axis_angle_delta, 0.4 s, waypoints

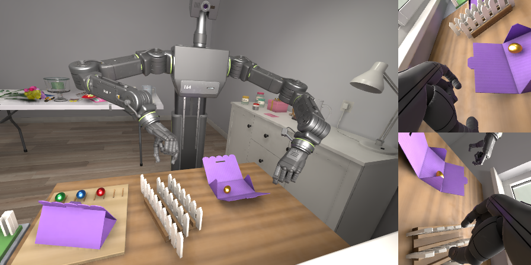R 517 -193 136, 30 -7 -95, 40 91 6, 21, tips 12 16 104, 13 63 106, 5 36 62, -9 34 55, -18 33 49. L 608 165 86, -6 -3 -100, -49 87 0, 31, tips 12 -9 91, 13 -69 91, 5 -37 62, -9 -33 56, -18 -33 50. Base. Camera 1037 -229 424, -91 24 -35, 23 97 7

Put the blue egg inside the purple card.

right position: -0.9 -17.4 -1.5; rotation: -0.36 -0.04 0.93 16.9; gripper: 2.1; thumb: 0.0 0.0 0.0; index: 0.0 0.0 0.0; middle: 0.0 0.0 -0.1; ring: 0.0 0.0 0.0; little: 0.0 -0.1 0.1
left position: 0.0 0.0 0.0; thumb: 0.0 0.0 0.0; middle: 0.0 0.1 0.1; ring: 0.0 0.0 0.0; little: 0.1 0.0 0.0
base: 0.0 0.0 0.0
